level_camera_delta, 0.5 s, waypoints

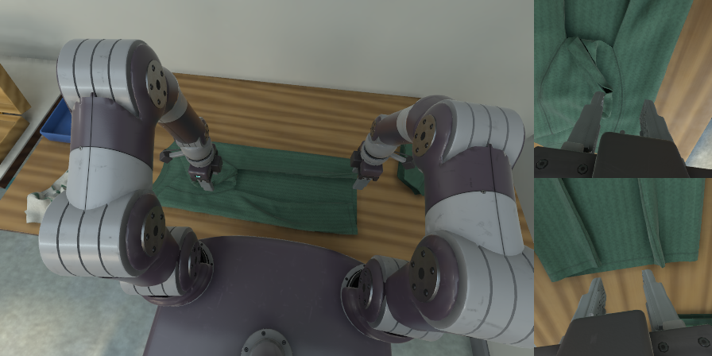R 272 684 364, 1 100 0, 14 0 99, 45. L -165 676 355, 0 100 1, -14 1 -99, 45. Base. Head 8 62. Camera 794, 0 88 47, 100 0 0

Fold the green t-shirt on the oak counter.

R461500504500500500500 L500500501500500500500 B502463499
